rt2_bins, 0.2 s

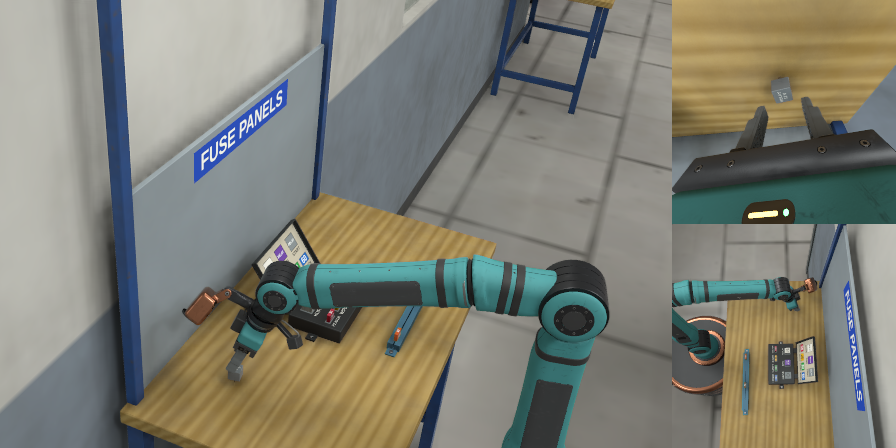R 674 -151 925, 37 -9 -92, 23 97 0, 48. Camera 617 1121 2108, -8 -83 -55, -100 4 9

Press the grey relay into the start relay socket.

0 128 128 128 128 128 128 144
